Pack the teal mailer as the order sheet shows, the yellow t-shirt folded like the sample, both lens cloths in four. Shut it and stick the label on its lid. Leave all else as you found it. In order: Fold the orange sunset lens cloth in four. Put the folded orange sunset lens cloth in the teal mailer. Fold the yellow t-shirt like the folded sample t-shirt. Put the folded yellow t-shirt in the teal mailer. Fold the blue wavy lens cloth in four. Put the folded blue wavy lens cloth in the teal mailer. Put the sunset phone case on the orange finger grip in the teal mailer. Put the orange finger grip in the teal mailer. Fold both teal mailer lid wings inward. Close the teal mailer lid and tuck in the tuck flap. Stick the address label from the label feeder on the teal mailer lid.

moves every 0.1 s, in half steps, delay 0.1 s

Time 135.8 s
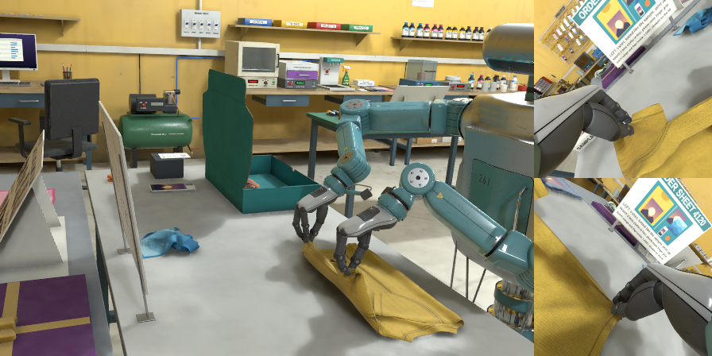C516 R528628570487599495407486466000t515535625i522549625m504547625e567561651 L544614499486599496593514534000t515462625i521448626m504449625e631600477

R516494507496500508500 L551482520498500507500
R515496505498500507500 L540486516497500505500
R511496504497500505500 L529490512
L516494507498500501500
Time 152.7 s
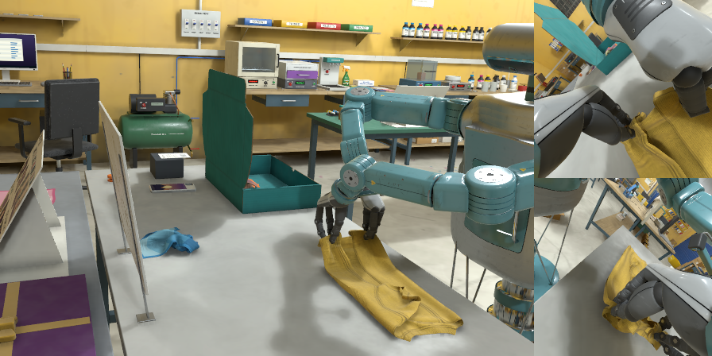C516 R569623571500600500526500403002t514533626i521549625m504552626e571552661 L542622563499600501549501413002t515468625i522452625m504449626e607572497

R511454467 L514456467506502500500e511480451
R514456464 L514456464505502503500
R516458463 L513458463505502503500
R516464463 L514464461505500503500
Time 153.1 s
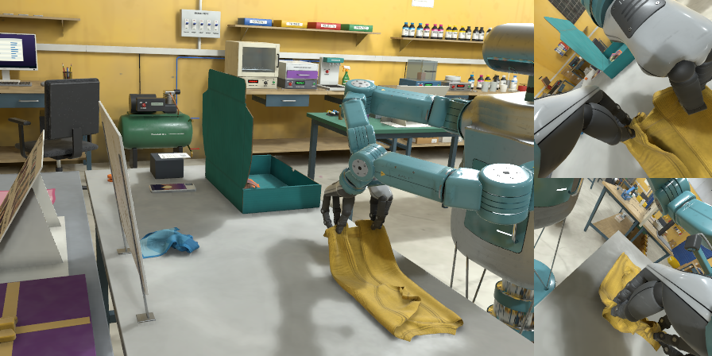C516 R571613563500600500526500403002t514533626i521549625m504552626e569546656 L544613556497600505548506413002t515468625i522452625m504449626e609569486

R513468463 L514468461505500503500
R513474463 L514474461504500502500
R516476460 L516478460506500500500
R518478456 L518478456506500500500
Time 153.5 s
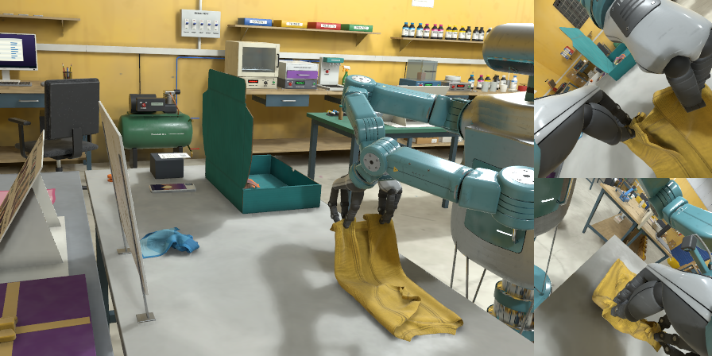C516 R574607556500600500526500403002t514533626i521549625m504552626e567542649 L547607547495600508548510413002t515467625i522452625m504449626e613567477

R520480452 L518480450505500503500
R518482450e494476450 L520482449505500503500
R518482450 L521484451504500502500
R518484456 L518484453504502502500
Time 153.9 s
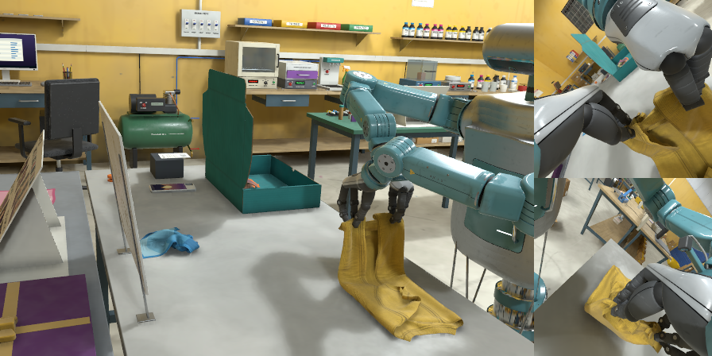C516 R578603545500600500526500403002t514533626i521549625m504552626e565539639 L551603537493599513548514414002t515467625i522452625m504449626e619568468

R516488460 L515488459504502502500
R512490468 L511492467504500502500e520496475
R509492477 L509494477
R505496488 L505496488
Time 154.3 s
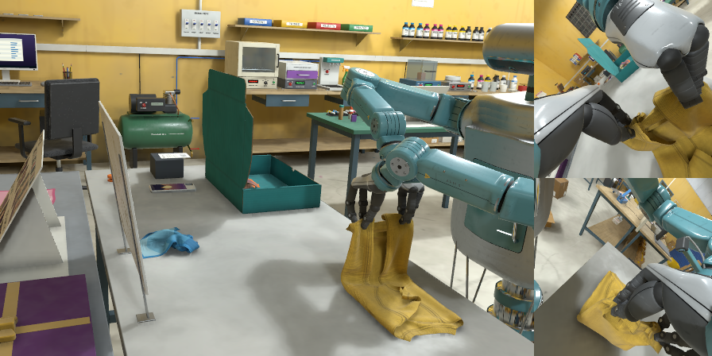C516 R581600538500600500526500403002t514533626i521549625m504552626e564536630 L553600530492598515548517414002t515467625i522452625m504449626e625568461

R502498496 L502498496
hold
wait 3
R504506489 L504504489501500502500
R509510477503500500500 L509510477503500503500
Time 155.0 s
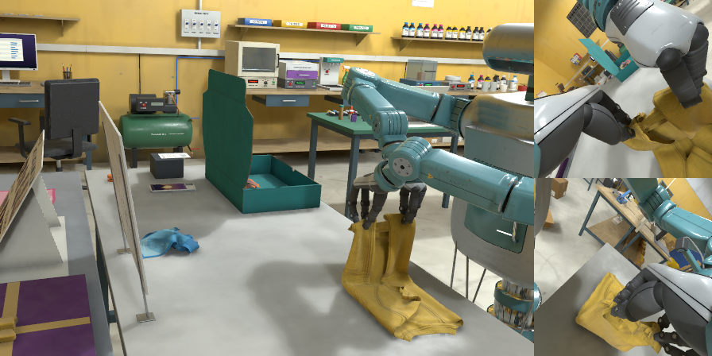C516 R581600536500600500526500403002t514533626i521549625m504552626e564536629 L554600528492598516548518414002t515467625i522452625m504449626e626567460

R513514466 L514516464504500502500
R516518457 L516518457504500502500
R518520453501500502500e506496440 L518520453505500503500
R520522449504500502500 L520522449505500503500
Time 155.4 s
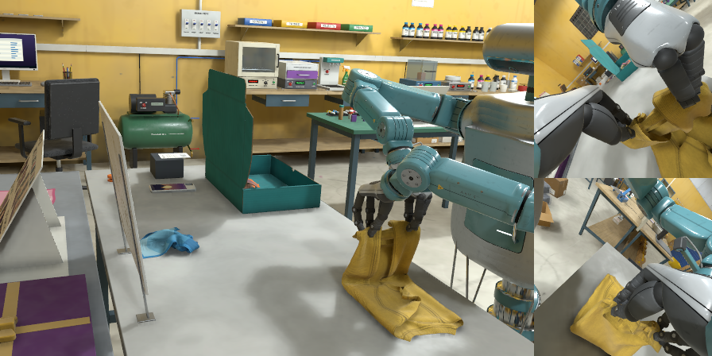C516 R583602530500600501526501403002t514533626i521549625m504552626e564537621 L556603522490598518548520414002t515467625i522452625m504449626e631570456

R521522448504500502500 L521526448505500503500
R521524451 L520524449505500503500
R518524456501500502500 L518524456505500503500
R516524460503500500500 L515524459505500503500
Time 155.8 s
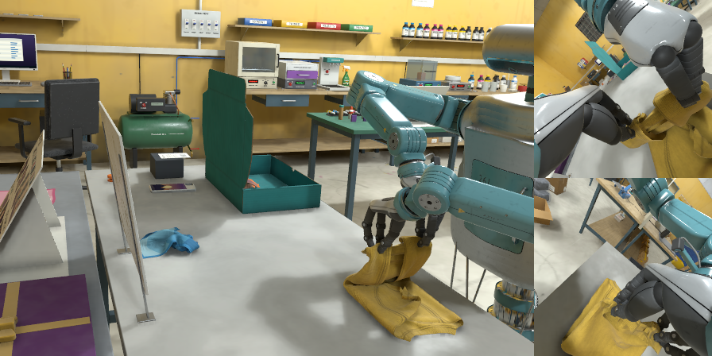C516 R587607519499600504526504403002t514533626i521549625m504552626e565538608 L560607511488597522547525415002t515467625i522452625m504449626e640574451

R514526464503500500500 L513526463505500503500
R511526467501500502500 L513528466504500502500e526510491
R511528470501500502500 L512530471504500502500e523508493
R512530471503500500500 L511532470505500503500
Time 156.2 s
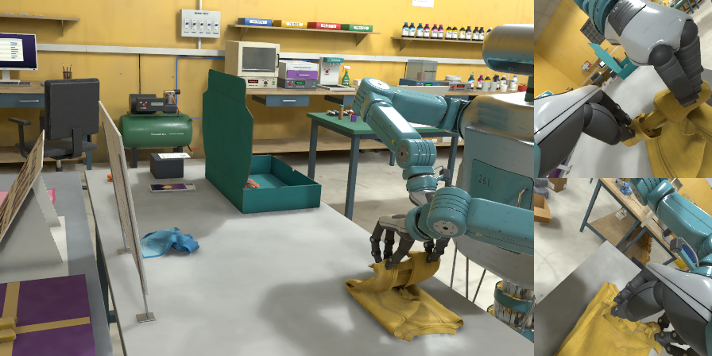C516 R590613511498600506526506404002t514533626i521549625m504552626e568541598 L563613503486596526547529417002t515467625i522452625m504449626e646578448

R512532471504500502500 L512532471505500503500
R512532471 L511532470505500503500
R511530472501500502500e511538472 L511530472504500502500
R508530475e507550481 L511530475504500502500
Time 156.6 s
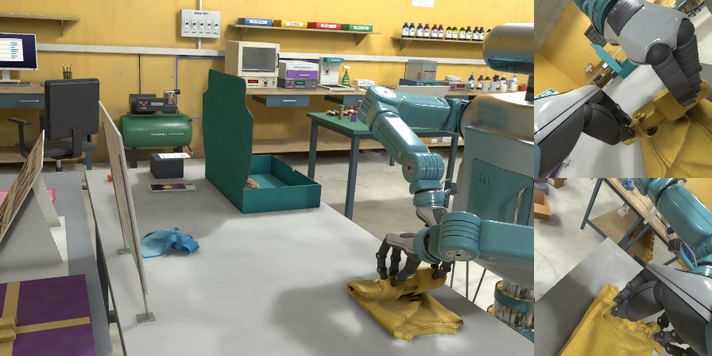C516 R593619505498600508526509404002t514533626i521549625m504552626e571545590 L565619497484594529546534418002t515467625i522452625m504449626e651581447

R506528479501500502500e509544482 L509528479504500502500
R507524481e510532484 L507524481503500503500
R508518485503500500500e510526487 L505520485501500502500
R504512489e508522491 L504514489501500502500
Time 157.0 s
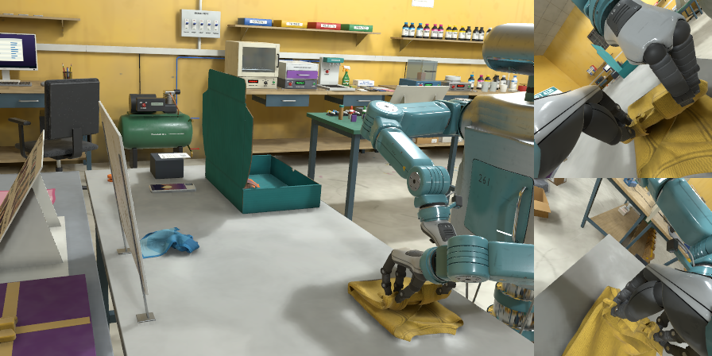C516 R594625501497600509526510404002t514533626i521549625m504552626e572554586 L567625493482593532545537419002t515467625i522452625m504449626e654584447

hold
hold
hold
R500500500
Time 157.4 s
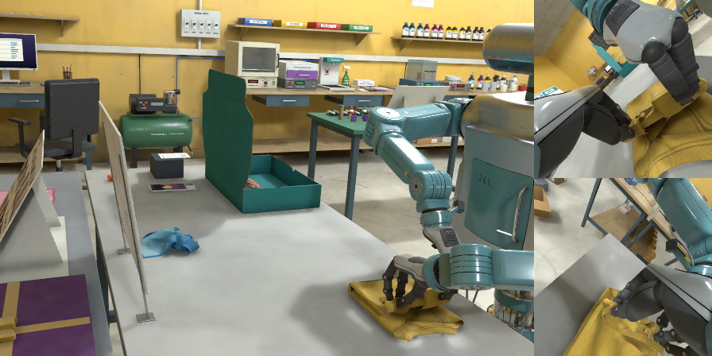C516 R595627499497599510526511404002t514533626i521549625m504552626e573557585 L567627491482593533545538419002t515467625i522452625m504449626e654585448

L500500500
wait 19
R502504499 L500504500
R502508496497500500500t502517495i500494498m500497498e500518503 L500508497497500497500t501485496i498505498m500502498
R502512496t501506497i501505500m500506499e500528503 L502512496495500497500t501495498i499491502m500494499
R502514496497500500500t501496498i500515501m500511498e500528503 L502512496495500497500t501504499i500484501m500488500
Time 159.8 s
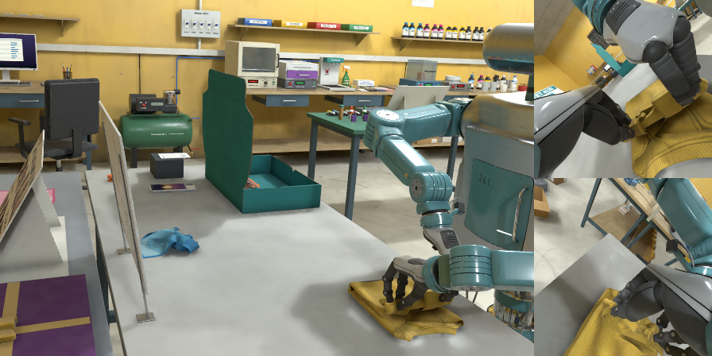C516 R595628499497600509526509404003t514533626i521549625m504552626e573559585 L568628491483593531546536418003t514467625i521452625m504448626e654585448

R502512493496500498500t501492499i500516501m501513499e501524502 L502512496495500497500t501507499i500482500m500487499
R504510492496500498500t501490500i500517499m500511500e503522500 L502510493495500497500t500509500i500484498m500489500
R504506489496500498500t500495501i500508499m500506501e506522498 L502506490495500497500t500505500i500492499m500494500
R505506485496500498500t500499500e509522495 L504504486495500497500t500501500i500498500
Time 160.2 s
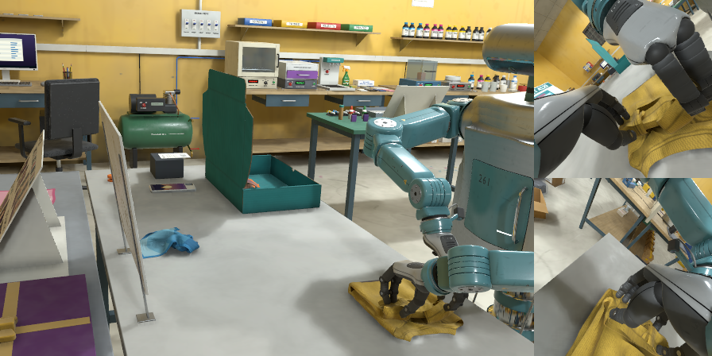C516 R595630497498600507526507404025t515526624i521567626m504567625e574564585 L568630490485595528546532417025t515474624i521433625m504433625e654584448

R507504481494500500500e511522491 L507502481
R510502478i500499500e514522488 L512504477496500498500
R511502475494500500500e514520486 L512504474
R511502472e515520484 L509502474497500497500
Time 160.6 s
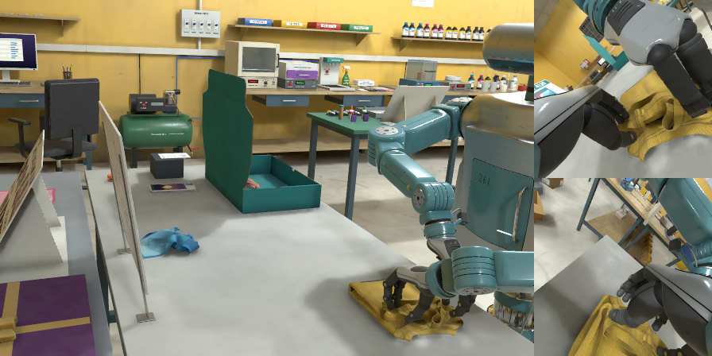C516 R597631493499600504526504404026t515527624i521567626m504568626e576569584 L570631485486596525547528416026t515474624i521433625m504432625e654583447

R509504477496500498500e515520484 L509502474497500497500
R509502479496500498500e515518487 L509500474
R507500484e512516492 L507500478497500500500
R505498488e510514494 L507500484496500498500
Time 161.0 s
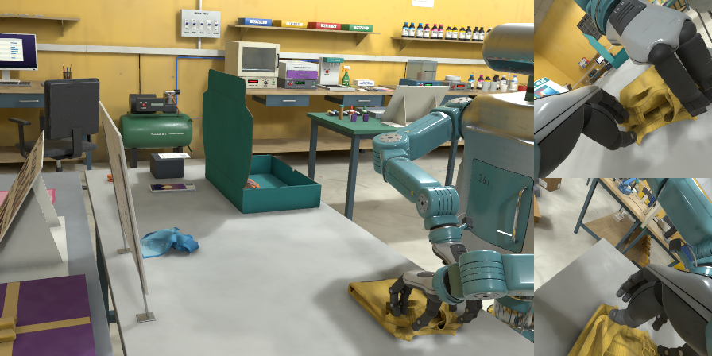C516 R599631488500600501526501403026t515527624i521567626m504568626e579573581 L572631479487596523547526416026t515474624i521433625m504432625e656582446

R503494495 L505496488495500497500
R501488502498502501500 L505490493495500497500
R502478506498504501500 L505484496495498497500
R505472509500506500500 L505478496493498495500
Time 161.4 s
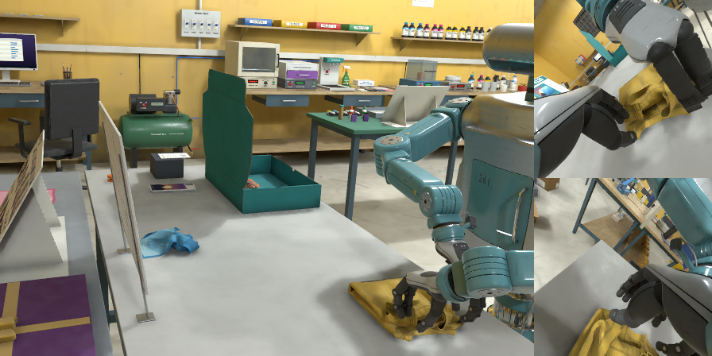C516 R600629487499600500525500403026t515527624i521567626m504568626e580574580 L573630477489597520548522415026t515474624i521433625m504432625e657581445

R505466509500506500500 L506474498493498495500
R505464509500508500500 L506472498493498495500
R503466510500508500500 L507472499493496495500
R501470510502508499500 L507472499495496497500
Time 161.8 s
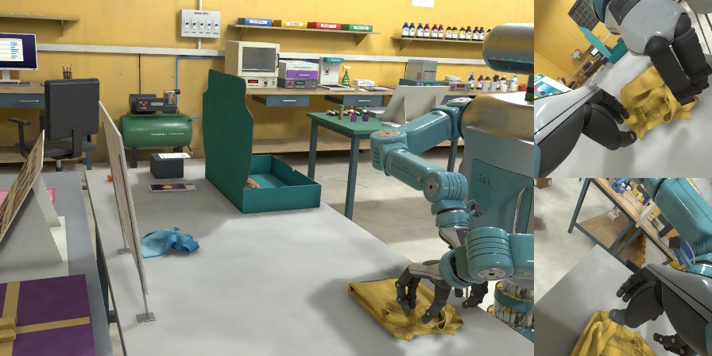C516 R601622489499600500520500402026t515527624i521567626m504568626e578570582 L574625476492599515550517415026t515474624i521433625m504432625e657577443

R496474517500510500500 L506476500495498497500
R493478522500510500500 L504478499495500497500
R484480534500512500500 L504478499496500498500
R481480545500514500500e471482543 L507478499496498498500
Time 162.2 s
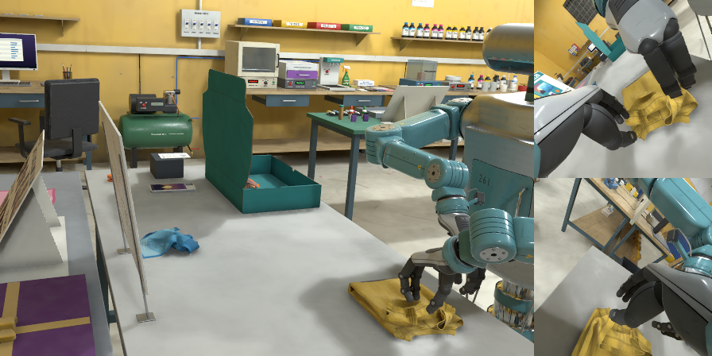C516 R600617493499600500513500401026t515527624i521567626m504568626e575567585 L575620476494599510551512415026t515474624i521433625m504432625e658574442

R477482556500518500500 L508476501496498498500
R472482566502518499500 L507478502495500497500
R468482574502520499500 L507480502
R465482579500520500500 L507482502497500497500
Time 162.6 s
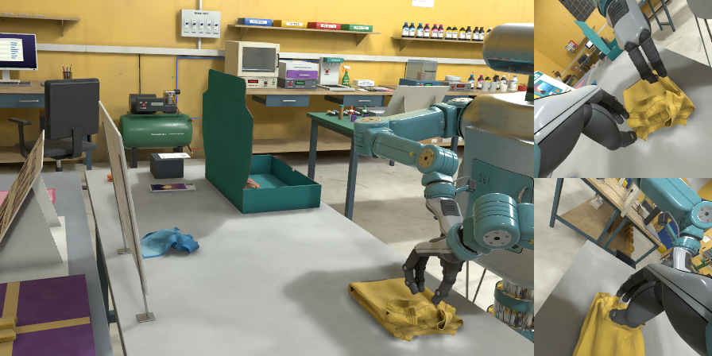C516 R595613505500600500500500400026t515527624i521567626m504568626e569565596 L577615476495600507552508415026t515474624i521433625m504432625e659572441

R463484584500522500500 L507484502497498497500
R463484586502522499500e479486583 L508488504497498497500
R462484588502522499500e483484585 L508492512496500498500
R463486586500520500500e489486588 L506492519e499488498
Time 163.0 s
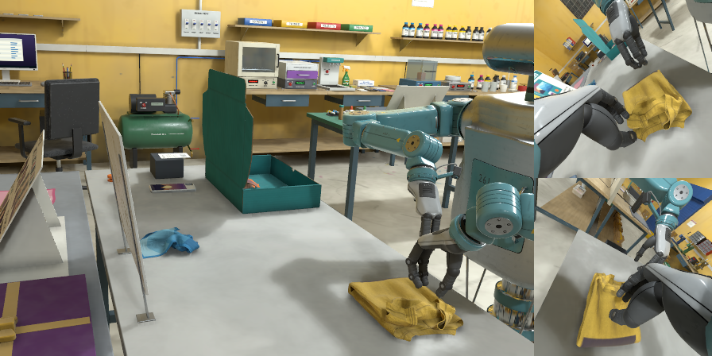C516 R587609523500600499484499401026t515527624i521567626m504568626e563563613 L579612477497600505553506416026t515474624i521433625m504432625e660570441

R463488586500520500500 L502492533497500497500
R465486582503520500500 L501492544497500497500
R467488578503518500500 L498496554
R469490571502518499500 L497496555499500498500
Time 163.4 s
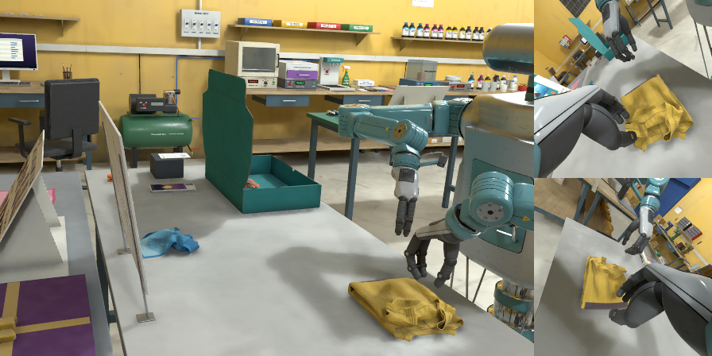C516 R580606541499600500470499405026t515527624i521567626m504568626e563561632 L579610484499600503553503415026t515474624i521433625m504432625e658568441

R472492563502516499500 L497496555497500497500
R477494553500512500500 L496496551
R482494541500510500500 L497496539497500500500
R488496529500508500500 L499498530
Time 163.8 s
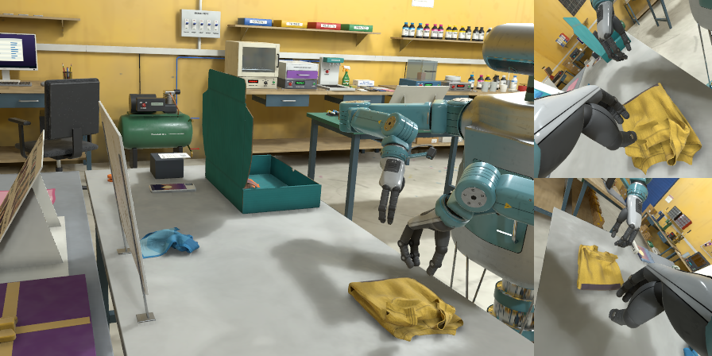C516 R575605554500600499460499408026t515527624i521567626m504568626e565560647 L579610495500600501553501415026t515474624i521433625m504432625e654569442

R493496516 L500498516
hold
hold
hold
L500506500499502498500t500506500i500494500m500494500
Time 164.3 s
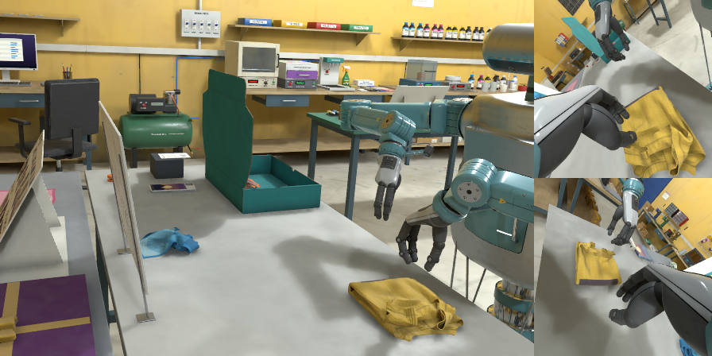C516 R574604557500600499458499409026t515527624i521567626m504568626e567559651 L579609498500600500553500415026t515474624i521433625m504432625e652569443

L500510500497502497500t500511500i500489500m500489500
L502516499495504497500t500516500i500484500m500485500
L502518499493506495500t500518500i500483500m500483500
L503520500490506495500t500517500i500484500m500484500
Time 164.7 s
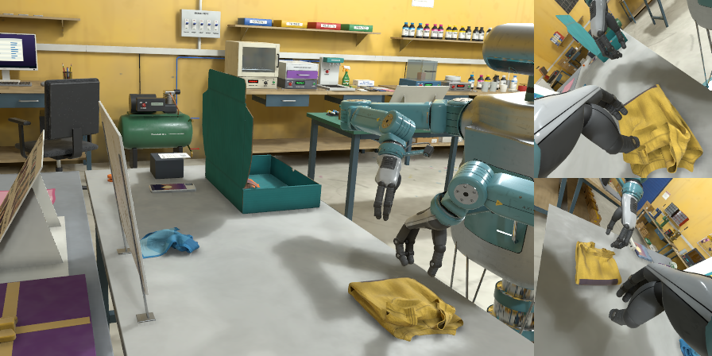C516 R574604557500600499458499409026t515527624i521567626m504568626e567559651 L579612497502600497551497414052t515486624i521419625m504419625e651570443

L501520502490506495500i500489500m500489500
L503524500490506495500
L502526499489506493500
L503526500490506495500t500501500
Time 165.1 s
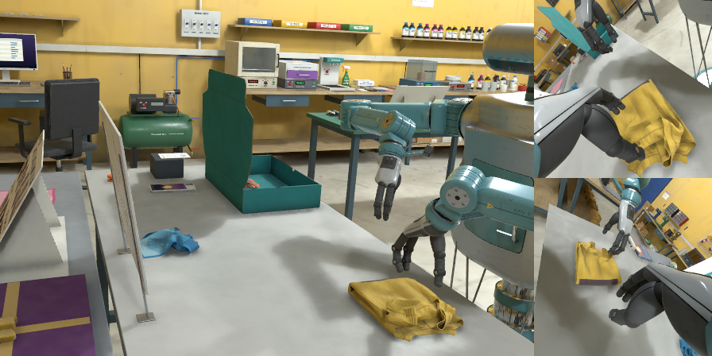C516 R574604557500600499458499409026t515527624i521567626m504568626e567559651 L580616497505599490547489412079t515500624i521406626m504406625e648570445

L503526500490506495500
L503526497492506496500
L502526499492504496500e491500505
L502526499495504497500e494500502
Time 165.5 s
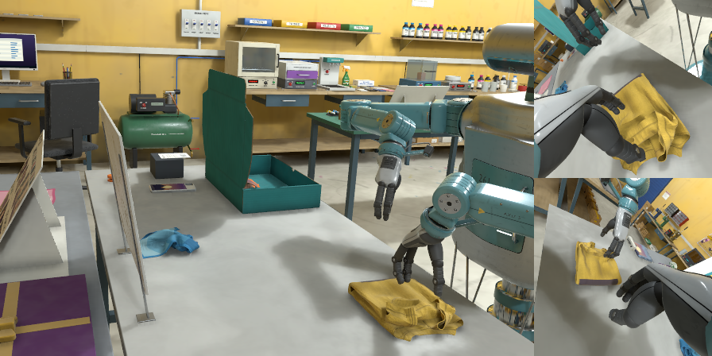C516 R574604557500600499458499409026t515527624i521567626m504568626e567559651 L580622497508598484543482411080t515501624i521406626m504406625e646572446

L502524499
L502524499
L500524497
L500526497
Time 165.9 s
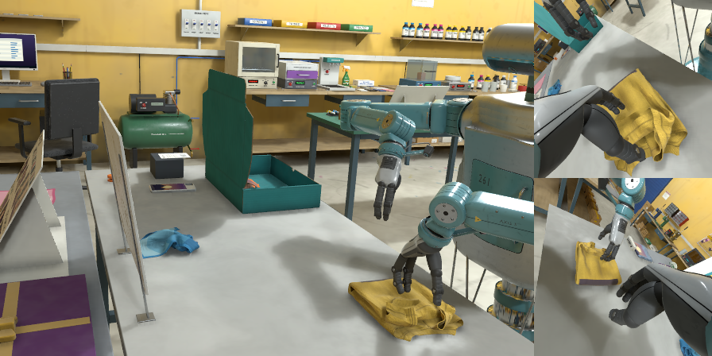C516 R574604557500600499458499409026t515527624i521567626m504568626e567559651 L581627496509598482541480411080t515501624i521406626m504406625e645572447

L500526497
L502520496
L502514496
L504506492
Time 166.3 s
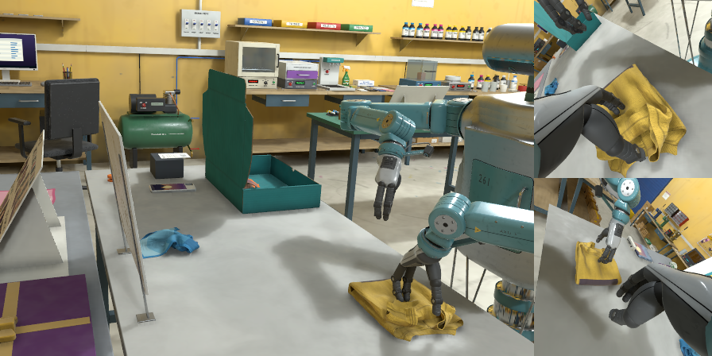C516 R574604557500600499458499409026t515527624i521567626m504568626e567559651 L581632496509598482541480411080t515501624i521406626m504406625e646575447

L505502488
L507498481
L511498475
L512498471
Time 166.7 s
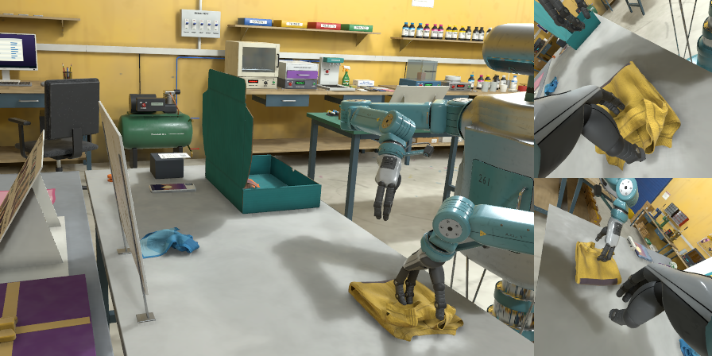C516 R574604557500600499458499409026t515527624i521567626m504568626e567559651 L582632492509598482541480411080t515501624i521405626m504406625e648575446

L512500468
L511500467
L513500466
L514500467
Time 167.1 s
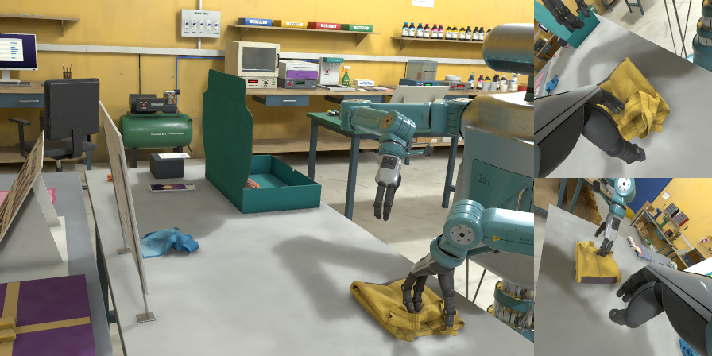C516 R574604557500600499458499409026t515527624i521567626m504568626e567559651 L584632486508598482541480411080t515501624i521405626m504406625e652574444

L514500467
L513500466
L513502463
L514502464
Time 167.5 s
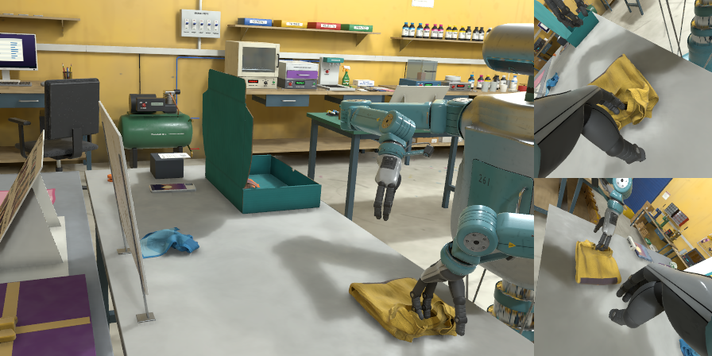C516 R574604557500600499458499409026t515527624i521567626m504568626e567559651 L587632479509598482541480411080t515501624i521405626m504406625e656573442

L512502468
L509502474
L506500479
L505492488
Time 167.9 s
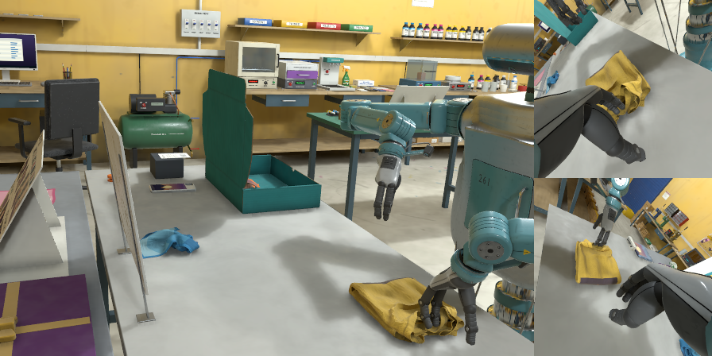C516 R574604557500600499458499409026t515527624i521567626m504568626e567559651 L589632472509598482541480411080t515501624i521405626m504406625e660572441

L504484492501500502500
L503474495504500502500
L503466495507500502500e510482494
L502464496508500504500
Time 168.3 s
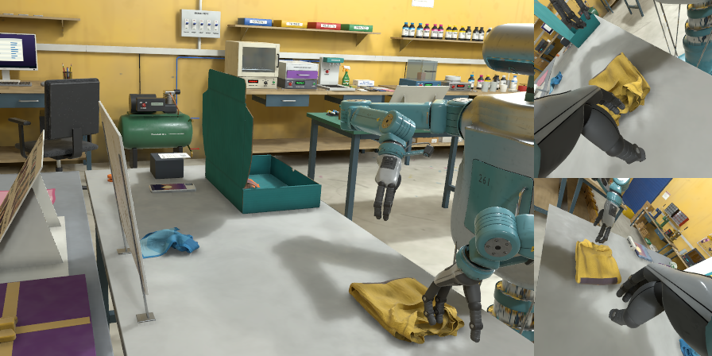C516 R574604557500600499458499409026t515527624i521567626m504568626e567559651 L590628470508598484541482411080t515501624i521405626m504406625e662571440

L499468498507500505500
L497474505505500503500
L495478515507498502500
L489480528507496502500
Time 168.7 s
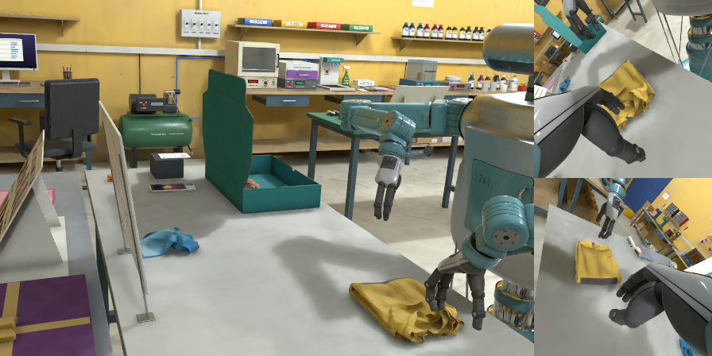C516 R574604557500600499458499409026t515527624i521567626m504568626e567559651 L590622471505599489542488410080t515501624i521405626m504406625e664568439

L484482540508496504500
L480482551507496505500
L478484558507496505500
L477484562507494505500
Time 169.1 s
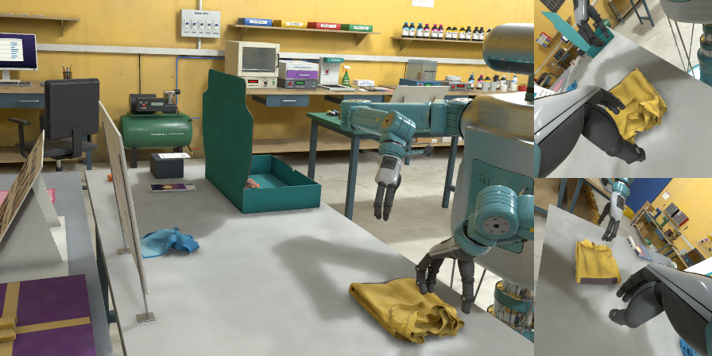C516 R574604557500600499458499409026t515527624i521567626m504568626e567559651 L587618480503600494545493411080t515501624i521405626m504406625e661569440

L477486559507494502500
L477488556505496503500
L480490551505496503500e475498508
L485492541504496502500
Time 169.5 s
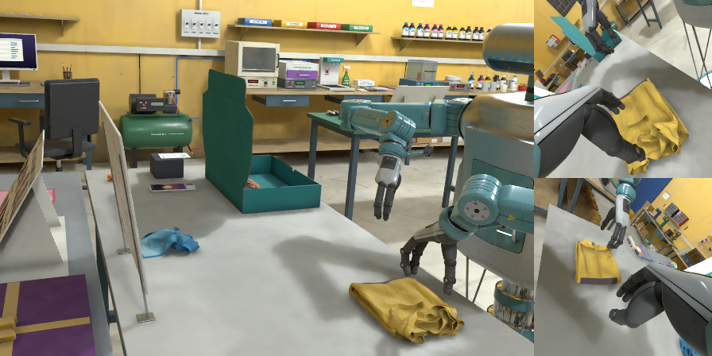C516 R574604557500600499458499409026t515527624i521567626m504568626e567559651 L582615493501600498548498412080t515501624i521405626m504406625e656570442

L491494529504496502500
L495496515
hold
hold
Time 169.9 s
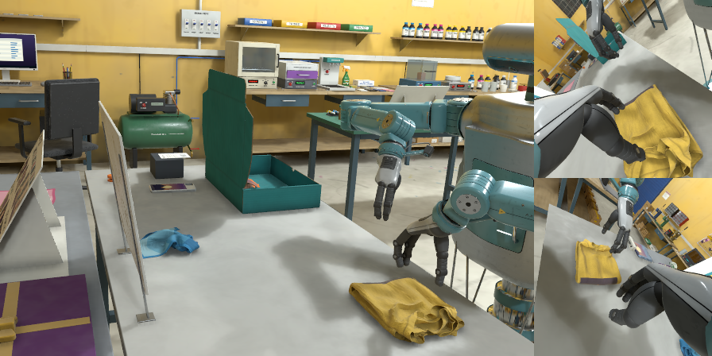C516 R574604557500600499458499409026t515527624i521567626m504568626e567559651 L580614498500600501550500414080t515501624i521405626m504406625e653570443

hold
R494502508 L497508505500502500500
R487502516500502500500 L493516511500504500500
R482502526500504500500 L490524519500506500500
R481502530500504500500 L488528523500506500500
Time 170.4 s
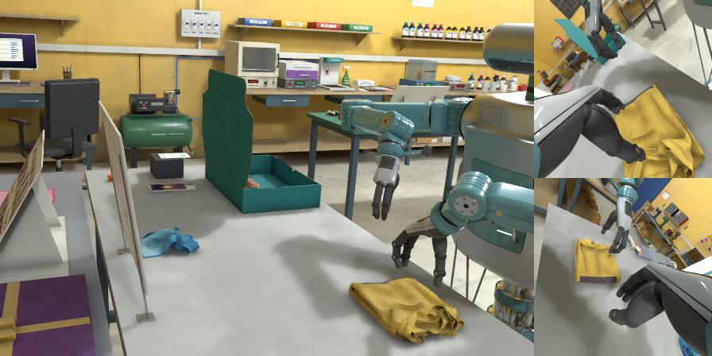C516 R573604559500600499457499410026t515527624i521567626m504568626e568559653 L579616499500600501549501413080t515501624i521405626m504406625e652571444

R477502535500504500500 L488532526500506500500
R474502538500506500500e518490537 L488532526500506500500
R474502538500506500500 L487532524498506501500
R473502536500506500500 L487534522
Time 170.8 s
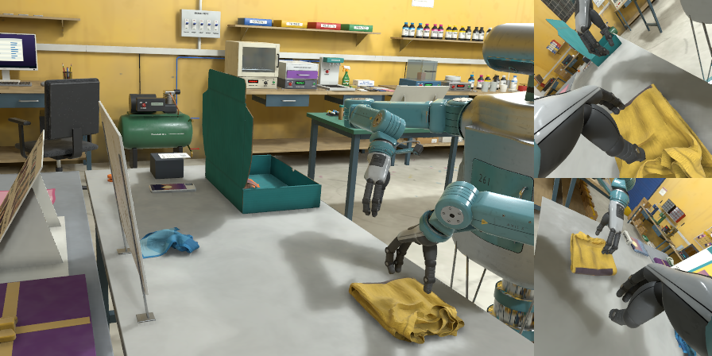C516 R568605566500600499454499411026t515527624i521567626m504568626e571558661 L577622504500600501545501411080t515501624i521405626m504406625e647574446

R473502536502506499500 L492532515500504500500
R473502533503506500500 L496528511
R475504529501506502500 L497526505
R476504528500506500500 L498526501
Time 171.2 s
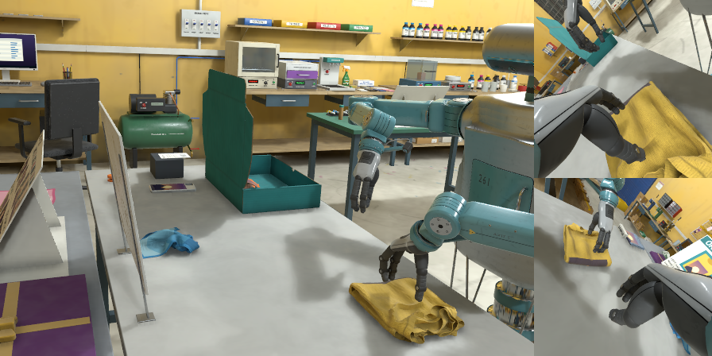C516 R563605573500600500450500413026t515527624i521567626m504568626e575558668 L575629508500600500542500409080t515501624i521405626m504406625e644578449

R475504529500506500500 L500524500
R473504530500508500500 L500522500
R474504528500508500500 L500520500
R475502524500506500500 L500520500
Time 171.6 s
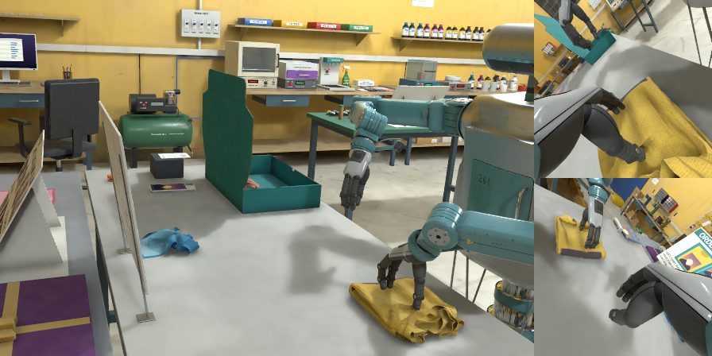C516 R557606580500600500446500416026t515527624i521567626m504568626e579558673 L575634508500600500542500409080t515501624i521405626m504406625e644580450

R481502518500504500500 L500516500
R488502513500504500500 L500512500
hold
R497500503
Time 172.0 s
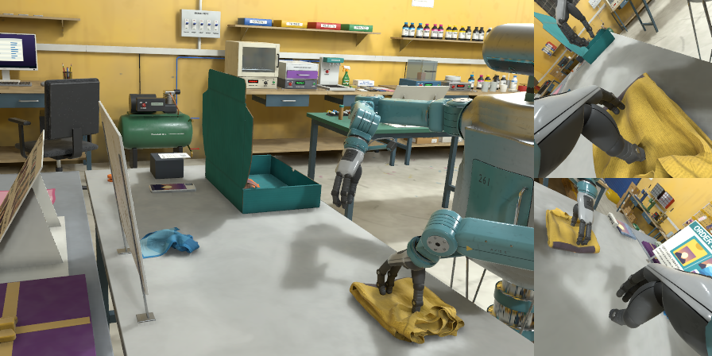C516 R553607584500600500443500418026t515527624i521567626m504568626e582558676 L575637508500600501542501409080t515501624i521405626m504405625e644582451

hold
hold
hold
hold
hold
Li499500500
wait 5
Li500501499m500501500
hold
hold
Li501500500
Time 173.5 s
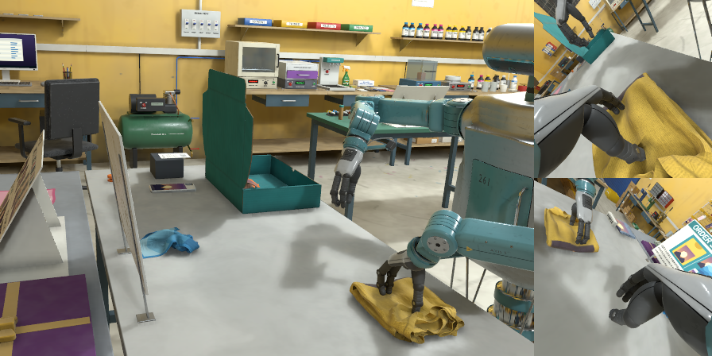C516 R553607584500600500443500418026t515527624i521567626m504568626e582558676 L575637508500600501542501409080t515501624i521406625m504406625e644582451

hold
L497502500499496498500i500500501
L496502501500492500500i500500501
L493504504500488500500t500499500
L490504503500484500500m500500501e497494500
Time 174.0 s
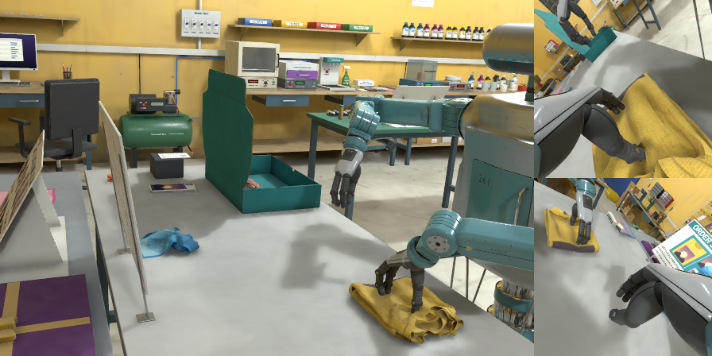C516 R553607584500600500443500418026t515527624i521567626m504568626e582558676 L574637509500600501546501411080t515501624i521406625m504406625e644582451

L487504506499482498500
L487504506499480498500
L487504506500478500500
L487504506500476500500m499499500
